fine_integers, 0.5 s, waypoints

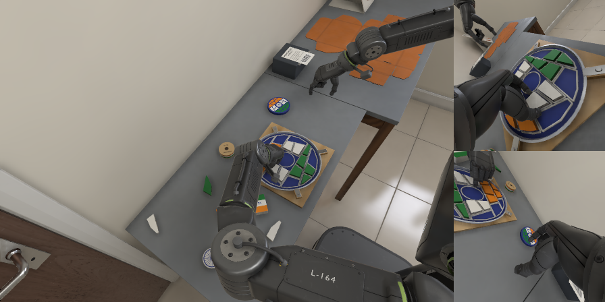R 463 -329 115, 0 0 -100, 88 48 0, 37, tips 12 5 105, 13 73 105, 5 37 62, -8 34 55, -18 33 50. L 474 -36 26, 0 0 -100, 13 99 0, 21, tips 13 -16 105, 12 -62 106, 5 -37 61, -8 -33 54, -18 -33 49. Base. Camera 301 350 757, 39 -40 -83, -81 -58 -9
46331,-32871,11519,-16024,-27014,-27,3707,1243,519,10473,1279,7269,10549,534,3703,6188,-802,3357,5520,-1823,3282,4951,47413,-3624,2619,1996,31322,35,2067,1255,-1610,10467,1239,-6210,10554,548,-3665,6089,-842,-3343,5432,-1813,-3313,4885,0,0,0

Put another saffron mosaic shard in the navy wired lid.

46346,-32894,11502,-16025,-27013,-23,3693,1254,524,10475,1282,7318,10547,521,3685,6140,-803,3362,5460,-1811,3282,4956,47392,-3401,3738,1993,31322,37,1974,1247,-1823,10467,1235,-6034,10555,547,-3659,6255,-855,-3357,5479,-1813,-3313,4985,-8,-4,0
